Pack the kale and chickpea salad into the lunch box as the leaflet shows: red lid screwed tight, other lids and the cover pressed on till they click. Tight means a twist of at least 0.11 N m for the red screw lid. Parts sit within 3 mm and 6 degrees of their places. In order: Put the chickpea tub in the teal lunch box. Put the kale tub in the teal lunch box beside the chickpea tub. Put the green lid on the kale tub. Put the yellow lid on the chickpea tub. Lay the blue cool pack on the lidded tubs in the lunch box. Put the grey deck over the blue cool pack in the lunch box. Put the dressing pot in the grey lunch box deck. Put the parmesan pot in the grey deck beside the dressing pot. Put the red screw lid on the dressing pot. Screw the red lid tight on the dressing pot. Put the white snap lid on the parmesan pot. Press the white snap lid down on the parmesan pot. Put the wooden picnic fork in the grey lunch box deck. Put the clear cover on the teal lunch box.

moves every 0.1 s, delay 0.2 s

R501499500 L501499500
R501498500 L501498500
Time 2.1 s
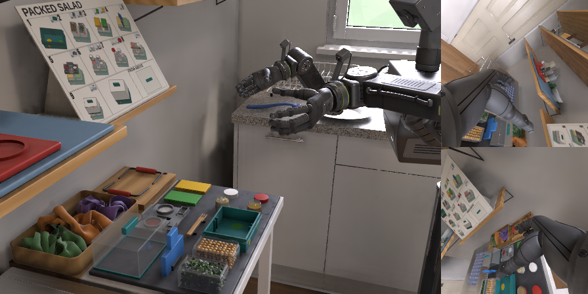C521 R526588612460515410417536543080t513490603i518589604m503589605r489590602l476588586e605621683 L529566483401502513512471595081t513510603i518411604m503411605r489410602l476412586e628562449

R501494500e500495500 L502494500e499495500
R502489501e501489500 L502488501e499489500
R502482501e501483500 L502482501e499482500
R502477501e500478500 L502477501e499478500
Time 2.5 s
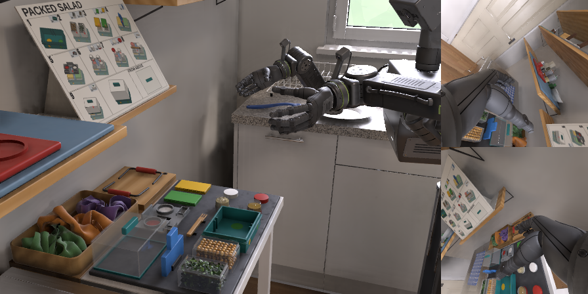C521 R526587612460515410417536543080t513490603i518589604m503589605r489590602l476588586e605620683 L529565483401502513512471595081t513510603i518411604m503411605r489410602l476412586e628562449

R501472500e498474500 L501471500e499476500
R501470500e497473500 L501469500e499476500
R501472500e498475499 L501472500e499477500
R501474501e499476499 L502474501e499477500
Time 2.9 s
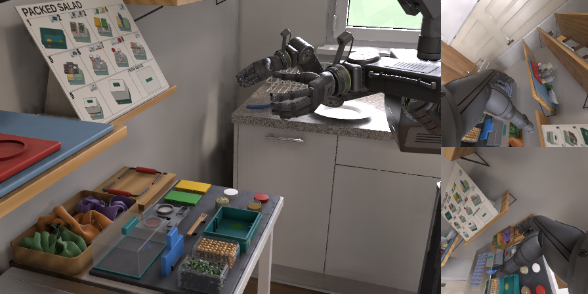C521 R526578612460515410417536543080t513490603i518589604m503589605r489590602l476588586e605613683 L529556483401502513512471595081t513510603i518411604m503411605r489410602l476412586e628554449

R501474501e500476500 L502475501e499476500
R502476501e500476500 L502475501e499476500
R502477500e500477500 L501477500e499477500
R501477500e500478500 L501477500e499478500
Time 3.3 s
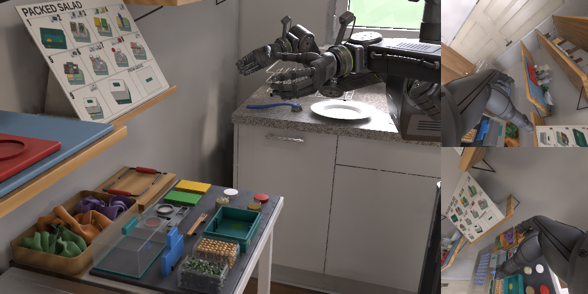C521 R526569612460515410417536543080t513490603i518589604m503589605r489590602l476588586e604604683 L529547483401502513512471595081t513510603i518411604m503411605r489410602l476412586e628546449

R501477500e500477500 L501477500e499478500
R501475500e500477500 L502475500e499478500
R502476501e500477500 L502476501e499477500
R502476501e500477500 L502476501e499477500
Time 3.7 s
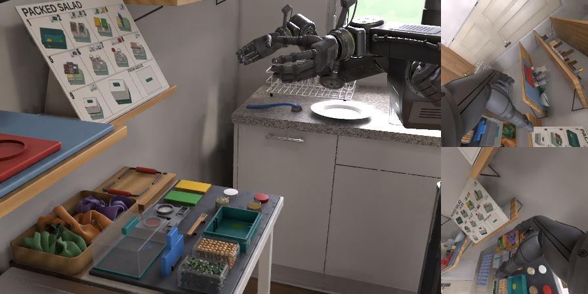C521 R526561612460515410417536543080t513490603i518589604m503589605r489590602l476588586e604595683 L529538483401502513512471595081t513510603i518411604m503411605r489410602l476412586e628537449

R502478501e501478500 L502478501e499478500
R501477500e500477499 L502477500e499478499
R501475500e500476499 L501475500e499476500
R501474500e500475499 L501474500e499475500
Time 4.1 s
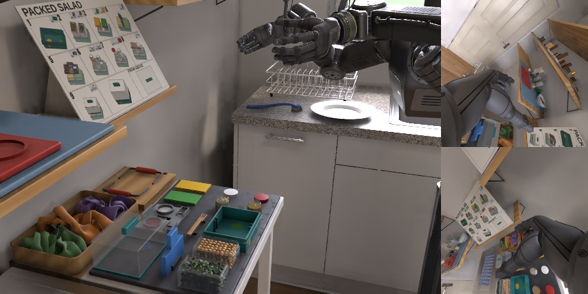C521 R526553612460515410417536543080t513490603i518589604m503589605r489590602l476588586e604587683 L529530483401502513512471595081t513510603i518411604m503411605r489410602l476412586e628529449

R502473501e500474500 L501473500e499475500
R502475501e500475500 L502474501e499475500
R502475501e500476500 L502475501e499476500
R501476500e500477500 L502476501e499477500
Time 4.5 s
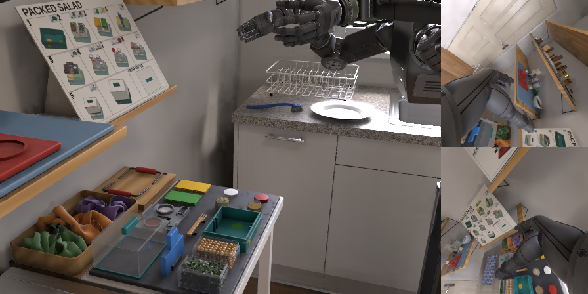C521 R526543612460515410417536543080t513490603i518589604m503589605r489590602l476588586e604578683 L529521483401502513512471595081t513510603i518411604m503411605r489410602l476412586e628520449

R501479500e501478500 L502479500e499478500
R501484500e503481500 L502483500e499479499
R502490501e503488500 L502490500e499486500
R502495501e502495500 Le498493500
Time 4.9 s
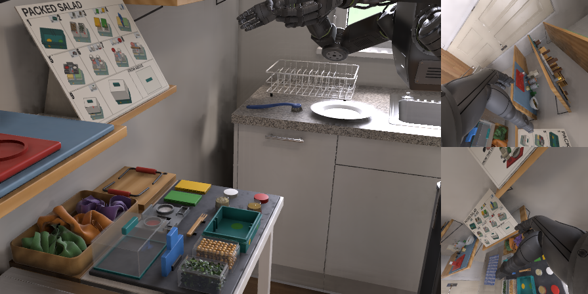C521 R526536612460515410417536543080t513490603i518589604m503589605r489590602l476588586e604569683 L529513483401502513512471595081t513510603i518411604m503411605r489410602l476412586e628512449

hold
L501498501
hold
hold
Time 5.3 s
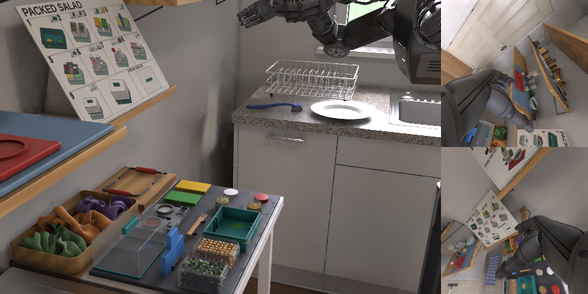C521 R526534612460515410417536543080t513490603i518589604m503589605r489590602l476588586e605566683 L529512483401502513512471595081t513510603i518411604m503411605r489410602l476412586e628508449

hold
Lm500501500
Li498500500m500513500r500507501l500501501
Li497500500m500540488r500532497l501517506
Li496500500m501546471r501553476l505544499
Li497500500m502535461r502546460l506552476
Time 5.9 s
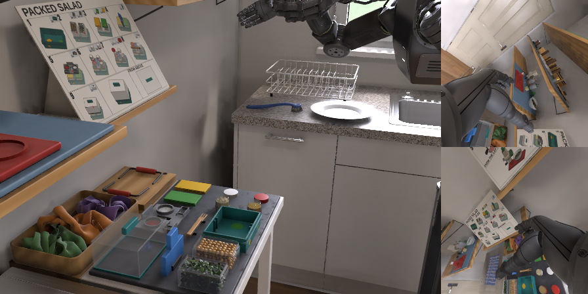C521 R526534612460515410417536543080t513490603i518589604m503589605r489590602l476588586e605566683 L529512483401502513512471595081t513510603i517411604m503414605r489411602l476412586e628508449

Lm502515470r501522459l504535460
Ll501511467
Lm500501495r500500494l500500487
Lm500500498r500500498l500499496
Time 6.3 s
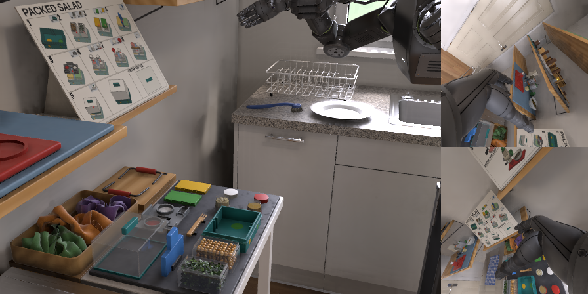C521 R526534612460515410417536543080t513490603i518589604m503589605r489590602l476588586e605566683 L529512483401502513512471595061t513510603i513411604m505462568r491467565l482468566e628508449

L501500500r500500498
L500504502502501498500r501500498
L498511506505504495500l501500499
L495521512509507491500
L493531518513510487500
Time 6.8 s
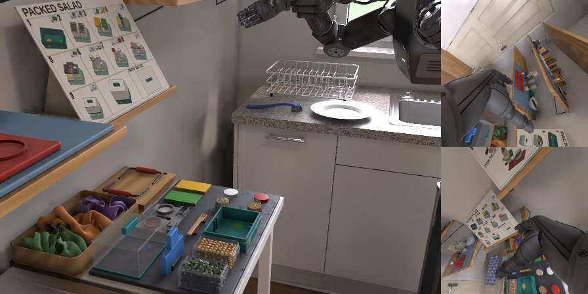C521 R526534612460515410417536543080t513490603i518589604m503589605r489590602l476588586e605566683 L529512483401502513512470595061t513511603i513411604m505463562r491466556l482467551e628508449

L492539525517512484500e486510498
L493545533522515481500e484512498
L496549542528518478500e484516497
L500550552534520476500e481520497
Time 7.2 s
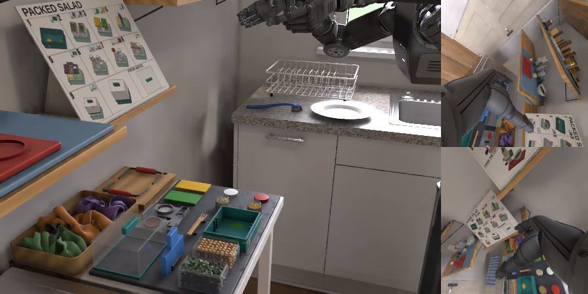C521 R526534612460515410417536543080t513490603i518589604m503589605r489590602l476588586e605566683 L526523489404513525517455588061t513511603i513411604m505463562r492467556l482467550e624511448

L505546561539521475500e478523498
L510538568545521475500e477526499
L513525572551520475500e477529500
L513510571557517475500e477532501
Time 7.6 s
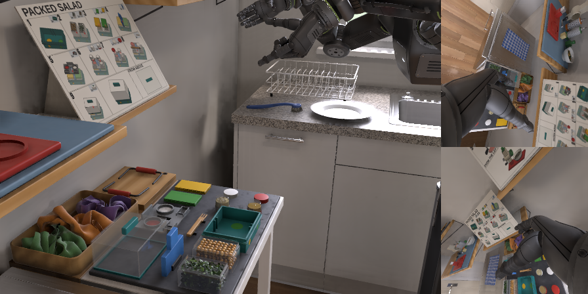C521 R526534612460515410417536543080t513490603i518589604m503589605r489590602l476588586e605566683 L525541507418522552516421559061t513511603i513411604m505463562r492467556l483467550e618518447

L510496565561512475500
L503483555565506474500
L492476541567499473500
L479474525567492470500
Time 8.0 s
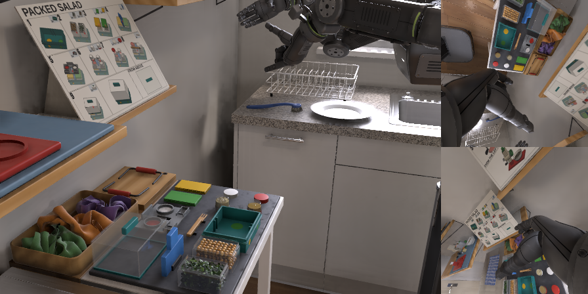C521 R526534612460515410417536543080t513490603i518589604m503589605r489590602l476588586e605566683 L529546533435499576494400494061t513511603i513411604m505463562r492467556l483467550e610529447

L465482508564485466500e480546512
L455497493561479462500e484548514
L449518483555474457500
L449544477549472451500
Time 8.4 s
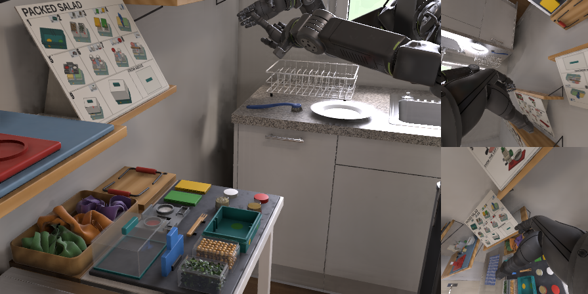C521 R526534612460515410417536543080t513490603i518589604m503589605r489590602l476588586e605566683 L522537543424468556468444424061t513511603i513411604m505463562r492467556l483467550e602543450

L456567479542472446500e492546520
L470587485535475443500e495545522
L487601495528479440500e497542522
L506607506523485439500e499540523
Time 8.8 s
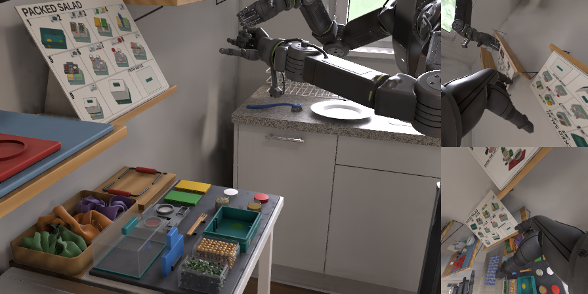C521 R526534612460515410417536543080t513490603i518589604m503589605r489590602l476588586e605566683 L503549535401497512488517402061t513511603i513411604m505463562r492467556l483467550e598559456

L524604517520490439500e501537523
L539594527517496442500e502533523
L550580533515501445500e503529522
L557565536514505450500e503526521
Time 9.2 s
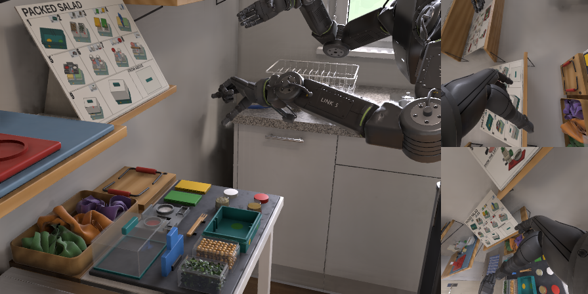C521 R526534612460515410417536543080t513490603i518589604m503589605r489590602l476588586e605566683 L503588535423564502531540414061t513511603i513411604m505463562r492467556l483467550e598573464

L559550536513507455500e504523519
L556536534512509462500e503520518
L551524530511509468500e503516516
L543515525509509474500e502513513
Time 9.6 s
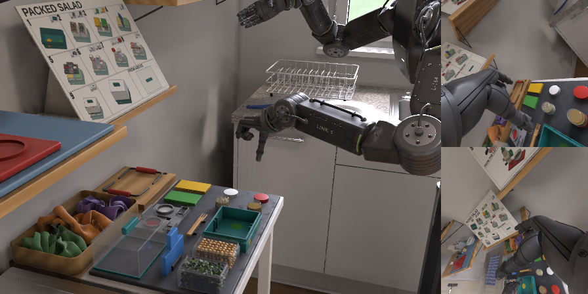C521 R526534612460515410417536543080t513490603i518589604m503589605r489590602l476588586e605566683 L523615548476595519551529419061t513511603i513411604m505463562r492467556l483467550e600583471

L534508519508507480500e501510511
L524504513506506486500e501507508
L515501507504503492500
L507500503501502496500
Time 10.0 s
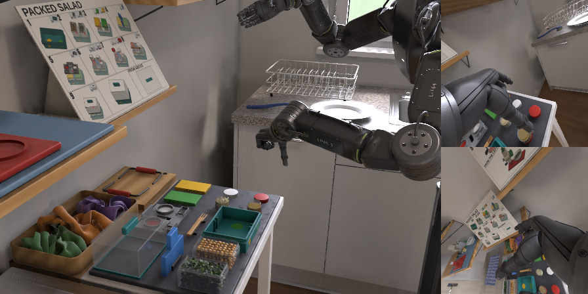C521 R526534612460515410417536543080t513490603i518589604m503589605r489590602l476588586e605567683 L540622558512594532551522417061t513511603i513411604m505463562r492467556l483467550e601588476

hold
L501499500
hold
hold
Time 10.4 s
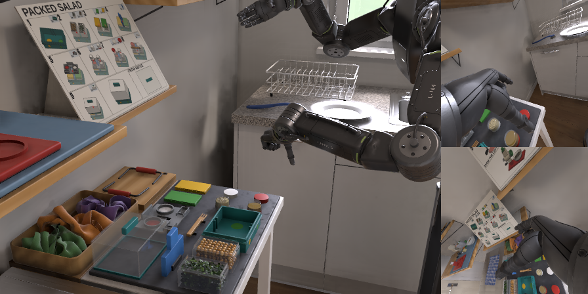C521 R526534612460515410417536543080t513490603i518589604m503589605r489590602l476588586e605566683 L544623560520592534550520416061t513511603i513411604m505463562r492467556l483467550e602589477

hold
hold
hold
L502499500
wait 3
B500501500
B502506499
B505514499
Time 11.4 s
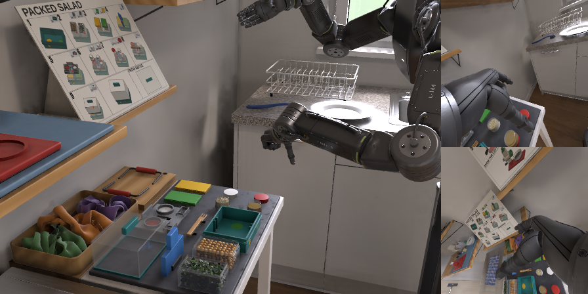C521 R526534612460515410417536543080t513490603i518589604m503589605r489590602l476588586e605566683 L544623560520592534550520416061t513511603i513411604m505463562r492467556l483467550e602589477

B508522498
L499500495501500500500 B511530497
L499500495 B514538496
B517546495
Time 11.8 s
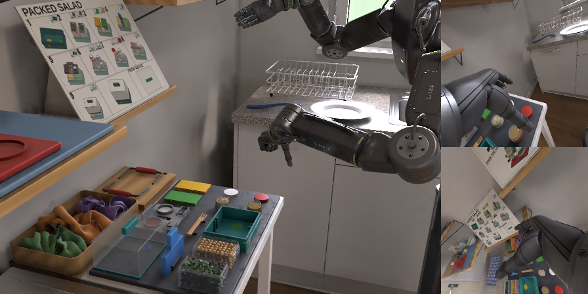C521 R523534608459515410417536543080t513490603i518589604m503589605r489590602l476588586e603566678 L541622555520592533549520415061t513511603i513411604m505463562r492467556l483467550e598589472

B519552495
B520556495
B521559494
B523562493
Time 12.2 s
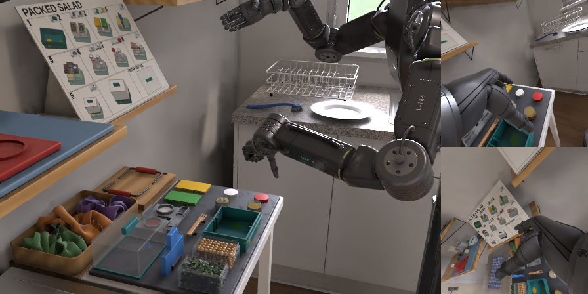C521 R512534589458515410418536544080t513490603i518589604m503589605r489590602l476588586e594566661 L529622536520592534548521415061t513511603i513411604m505463562r492467556l483467550e587589454

B524564494
B524565494
B523564494
B522562494
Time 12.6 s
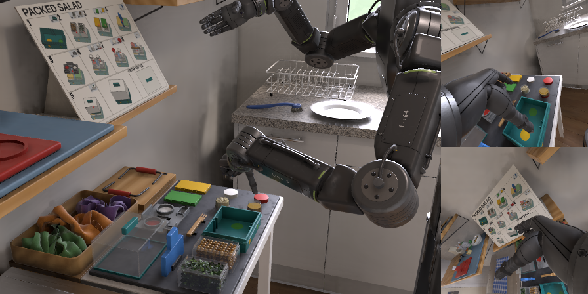C521 R498534567456515411419536546080t513490603i518589604m503589605r489590602l476588586e582566637 L514622513521592533547521414061t513511603i513411604m505463562r492467556l483467550e571589431

B521558494
B520554494
B518549495
B515543496
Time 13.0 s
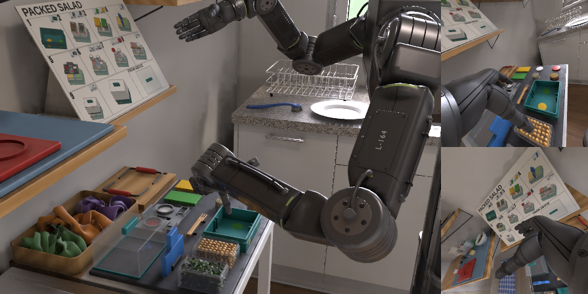C521 R484534544455515412420536548080t513490603i518589604m503589605r489590602l476588586e569566614 L499623491522592533545521413061t513511603i513411604m505463562r492467556l483467550e554589407

B513535497
B510527497
B507519498
B504511499
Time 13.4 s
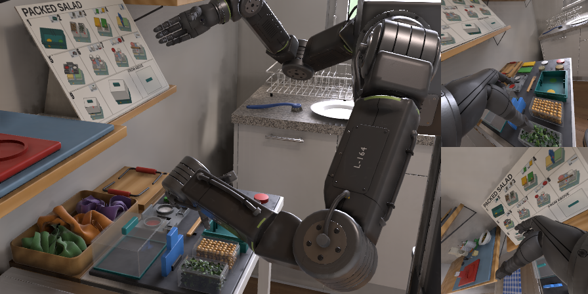C521 R474534530454515413420536549080t513490603i518589604m503589605r489590602l476588586e560566597 L489623476522592533544521413061t513511603i513411604m505463562r492467556l483467550e542589391

hold
hold
hold
hold
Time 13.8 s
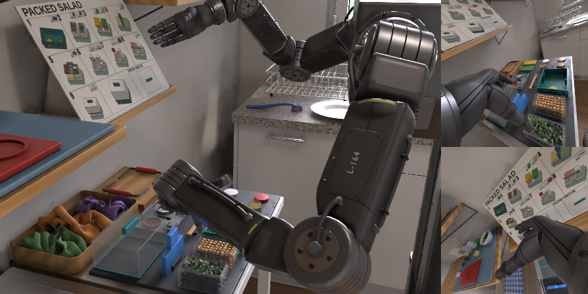C521 R472534527453515413420536549080t513490603i518589604m503589605r489590602l476588586e557566593 L487622473522592533544521413061t513511603i513411604m505463562r492467556l483467550e538589386

L500500499
hold
hold
hold
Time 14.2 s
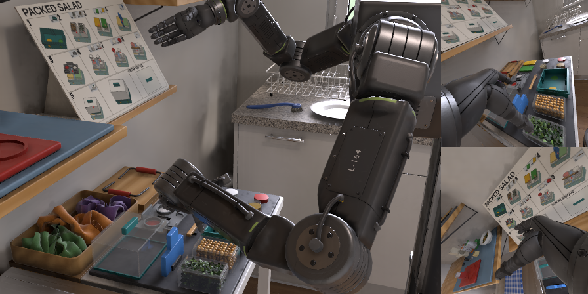C521 R472534527453515413420536549080t513490603i518589604m503589605r489590602l476588586e557566592 L487622474522592533544521412061t513511603i513411604m505463562r492467556l483467550e538589386

hold
hold
Ri499500500m500490501r500495501l500499500
Ri497500500m500463490r500472498l501485506
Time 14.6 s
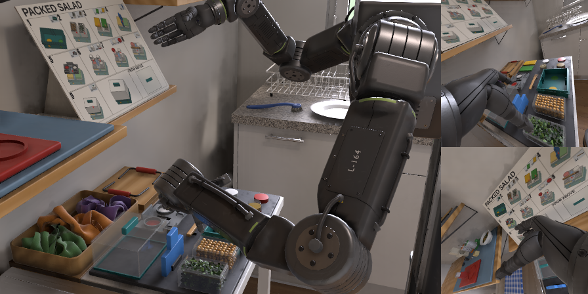C521 R473534527453515413420536549080t513490603i518589604m503589605r489590602l476588586e557566592 L487622474522592533544521412061t513511603i513411604m505463562r492467556l483467550e538589386

Ri496500500m501451469r501448478l504459500
Ri496500500m502463462r502454460l506448479
Rm501484471r501475458l504463462
Rl501486466
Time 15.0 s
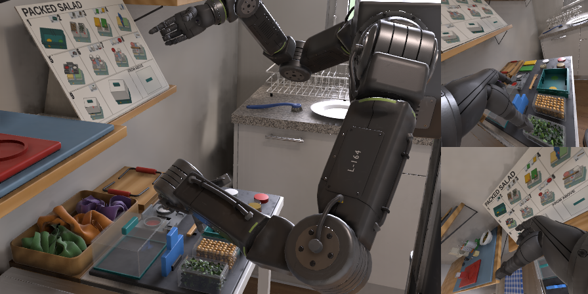C521 R472534527453515413420536549064t513490603i514589604m504545586r491547591l479558590e557566592 L487622474522592533544521412061t513511603i513411604m505463562r492467556l483467550e538589386

Rm500498494r500499494l500500482
Rm500500496r500500498l500501494
R501500499r500500498
R499505495503498501500l501500499
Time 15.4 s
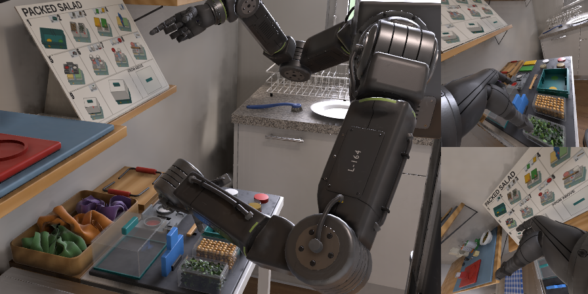C521 R472534527453515413420536549060t513489603i513589604m505536564r491533558l482533551e557566592 L487622474522592533544521412061t513511603i513411604m505463562r492467556l483467550e538589386

R496514489507496502500
R492526480513492503500e494500496
R489540471520488505500e491499495
R489555462527484507500e489499494
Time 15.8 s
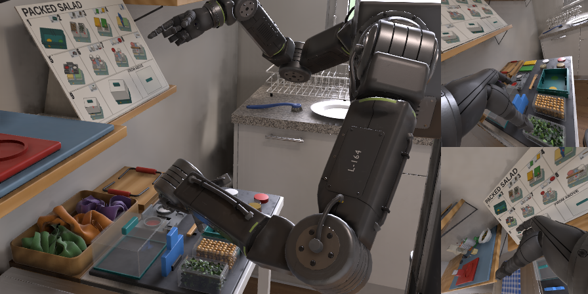C521 R471537525456519412418532548061t513489603i513589604m505537562r491534556l482533550e556567592 L487622474522592533544521412061t513511603i513411604m505463562r492467556l483467550e538589386

R492570456533479510500e487500492
R498584453538475512500e486500491
R506596453541470514500e486500490
R516605457544466516500e486500489
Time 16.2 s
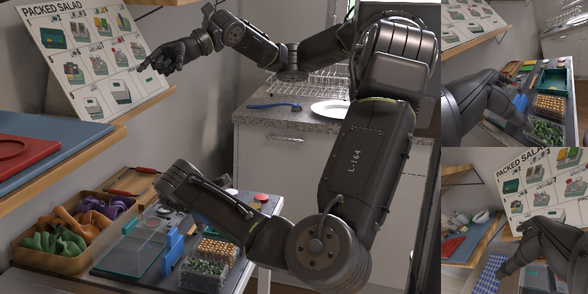C521 R468559511471544415407509536061t513489603i513589604m505537562r491534556l482533550e553567590 L487623474522592533544521412061t513511603i513411604m505463562r492467556l483467550e538589386

R526611464545462517500e486499489
R536614473546458519500e486498490
R547613482548454521500e487500489
R554606490548451522500e487502487
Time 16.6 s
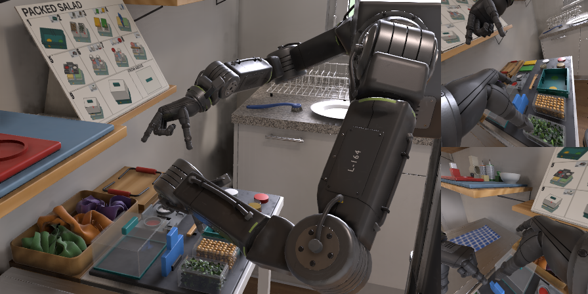C521 R474597497489580441402480492061t513489603i513589604m505537562r491534556l482533550e548567586 L487622474522592533544521412061t513511603i513411604m505463562r492467556l483467550e539589386

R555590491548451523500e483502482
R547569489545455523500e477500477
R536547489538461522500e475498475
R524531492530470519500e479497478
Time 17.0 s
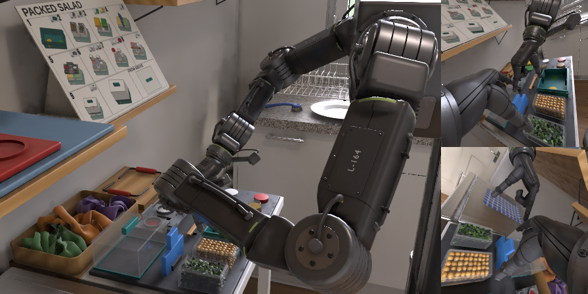C521 R492634494483598488434480428061t513489603i513589604m505537562r491534556l482533550e544569581 L487622474522592533544521412061t513511603i513411604m505463562r492467556l483467550e539589386

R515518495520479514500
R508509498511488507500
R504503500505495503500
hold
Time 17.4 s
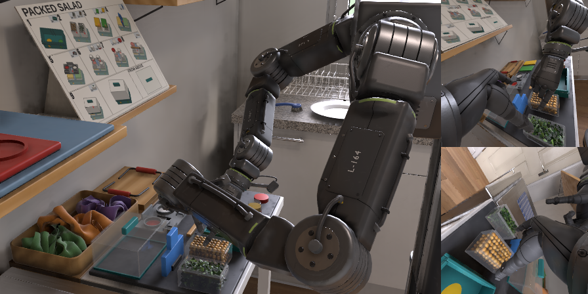C521 R499645492461591512467498406061t513489603i513589604m505537562r491534556l482533550e537569573 L487622473522592533544521413061t513511603i513411604m505463562r492467556l483467550e538589386

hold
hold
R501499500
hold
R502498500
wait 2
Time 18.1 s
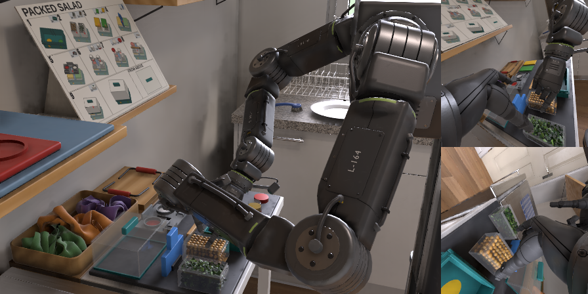C521 R499646492460591513469500405061t513489603i513589604m505537562r491534556l482533550e536568572 L487622474522592533544521413061t513511603i513411604m505463562r492467556l483467550e538589386

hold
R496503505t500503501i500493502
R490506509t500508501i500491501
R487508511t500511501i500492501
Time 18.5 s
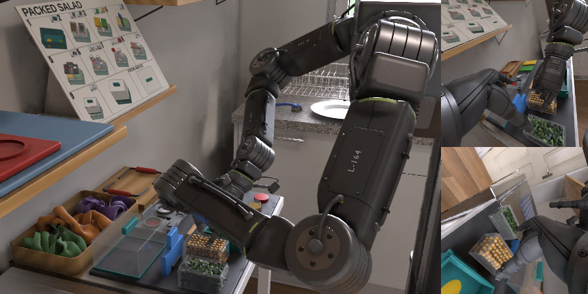C521 R499645492460591513469500405061t513489603i513589604m505537562r491534556l482533550e536568573 L487622474522592533544521413061t513511603i513411604m505463562r492467556l483467550e538589386

R488508510500499500500t500506500i500495500
R493511507t500502500i500499500
R497515503t500504501i500494501r500500499
R500517501t500501500i500499500
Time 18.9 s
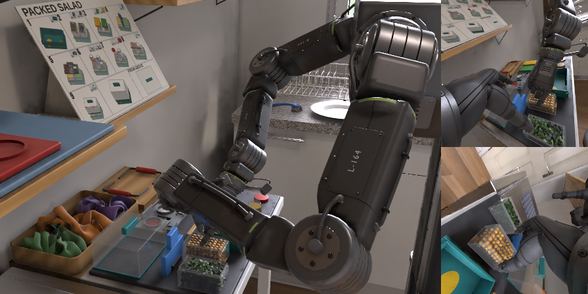C521 R495648495460591513469500405046t513499604i513579605m505537562r491534556l482533550e536568573 L487623474522592533544521413061t513511603i513411604m505463562r492467556l483467550e538589386

R501515500
R502509500
hold
Ri500501500
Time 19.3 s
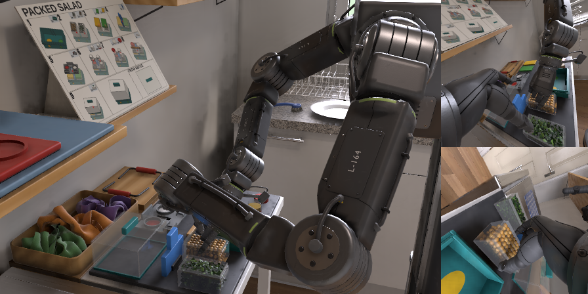C521 R494654496460591513470500405044t513501605i513577605m505537562r492534555l482533550e537571571 L487622474522592533544521413061t513511603i513411604m505463562r492467556l483467550e539589386

R501500501
hold
Rt500503500i500497500 Lt500497501i500502501
Rt500505500i500495500 Lt500492501i500508501
Lt500494501i500507501
Rt500504500i500495500 Lt500492502i500508502m500500499r499500499l500500499
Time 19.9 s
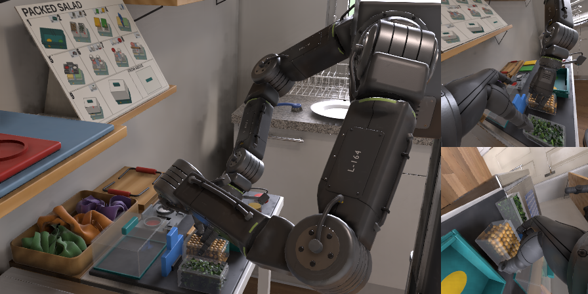C521 R494655496460591513470500405043t513502604i513577605m505537562r492534555l482533550e538572571 L487622474522592533544521413059t513509604i513412604m505463562r492467556l483467550e538589386

Rt500504500i500495500 Lt500499500i500497499m500501500
Rt500504500i500495500 Lt500497500i500498499m500500501
Lt500499499i500497498m500500501
Rt500512499i501487499m501500498r500500498l500500499 Lt500498499i500498498
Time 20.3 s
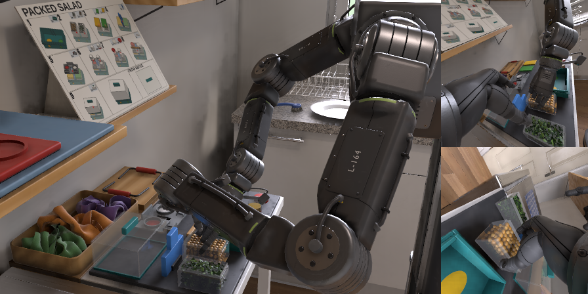C521 R494655496460591513470500405036t513506604i513572605m505537562r492534555l482533550e538572571 L487622474522592533544521413046t513502605i513422607m505464562r491467555l482467550e538589386

Rt501521498i502479497m501500497l500500498
Rt501523497i502477496r500500497
Rt501524497i502475496m500500497l501500498 Lt500497501i499500500
Rr500500498l501500498 Lt499500500
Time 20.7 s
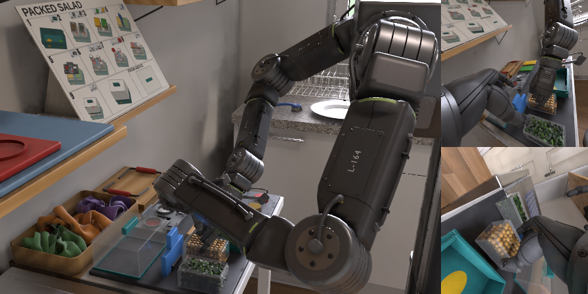C521 R494655496460591513470500405034t513507604i513570605m506537560r492534554l482533548e538572571 L487622474522592533544521413045t513500604i513421605m505463563r491467555l482467550e538589386

Ri502476496m500500497r500500498 Li500502500
Rt501525496r500500498l500500498 Lt500501500
hold
Rt502525496m500500498r500500498l500500498
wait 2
Rm500500498r500501499l500501499
hold
